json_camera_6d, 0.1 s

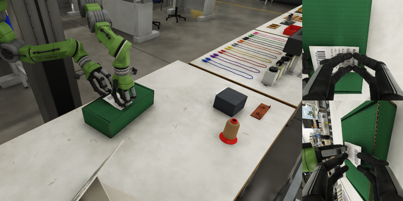R -198 -49 961, 65 76 -4, -48 44 76, 20, tips 19 -18 147, 18 18 147, -18 18 147, -18 -19 147. L -118 10 930, -1 81 59, 81 35 -48, 0, tips 19 8 143, 18 -8 144, -18 -8 144, -18 7 144. Base. Camera 663, 3 -80 -60
{"right": {"position": [-0.198, -0.049, 0.961], "rotation": [-0.594, 0.469, -0.654, -0.481, 0.444, 0.756], "gripper": 0.020, "thumb": [0.019, -0.018, 0.147], "index": [0.018, 0.018, 0.147], "middle": [-0.018, 0.018, 0.147], "ring": [-0.018, -0.019, 0.147]}, "left": {"position": [-0.118, 0.010, 0.930], "rotation": [0.592, -0.468, 0.656, 0.806, 0.352, -0.476], "gripper": 0.000, "thumb": [0.019, 0.008, 0.143], "index": [0.018, -0.008, 0.144], "middle": [-0.018, -0.008, 0.144], "ring": [-0.018, 0.007, 0.144]}, "base": [0.000, 0.000, 0.000]}

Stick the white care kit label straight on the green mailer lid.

{"right": {"position": [-0.198, -0.048, 0.961], "rotation": [-0.593, 0.470, -0.653, -0.482, 0.443, 0.756], "gripper": 0.020, "thumb": [0.019, -0.018, 0.147], "index": [0.018, 0.018, 0.147], "middle": [-0.018, 0.018, 0.147], "ring": [-0.018, -0.019, 0.147]}, "left": {"position": [-0.122, 0.020, 0.944], "rotation": [0.592, -0.471, 0.655, 0.806, 0.370, -0.462], "gripper": 0.003, "thumb": [0.019, 0.011, 0.145], "index": [0.018, -0.010, 0.145], "middle": [-0.018, -0.009, 0.145], "ring": [-0.018, 0.008, 0.145]}, "base": [0.000, 0.000, 0.000]}
